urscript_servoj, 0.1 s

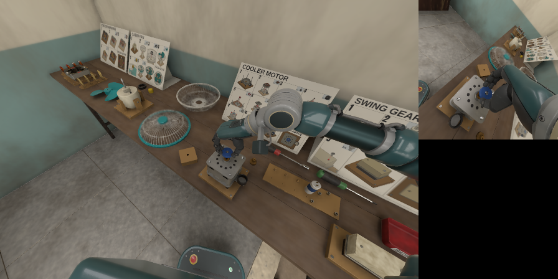R joints 88 46 -84 123 91 -58 1, 416 16 172, -1 1 -100, 25 97 1, 28, tips 15 22 124, 24 63 125, 6 66 125, -10 42 56, -22 42 51. Torso joints 645. Base. Camera 129 13 563, 63 13 -76, 20 -98 0
servoj([1.5360, 0.7973, -1.4591, 2.1395, 1.5903, -1.0061, 0.0236])
rq_move(180)
set_thumb([0.015, 0.022, 0.124])
set_index([0.024, 0.063, 0.125])
set_middle([0.006, 0.066, 0.125])
set_ring([-0.010, 0.042, 0.056])
set_little([-0.022, 0.042, 0.051])
set_torso([0.645])
set_base([0.000, 0.000, 0.0000])

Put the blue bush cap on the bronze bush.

servoj([1.5304, 0.7988, -1.4621, 2.1413, 1.5826, -1.0019, 0.0235])
rq_move(219)
set_thumb([0.016, 0.039, 0.121])
set_index([0.022, 0.055, 0.122])
set_middle([0.006, 0.059, 0.122])
set_little([-0.021, 0.042, 0.051])
set_base([0.000, 0.000, -0.0004])
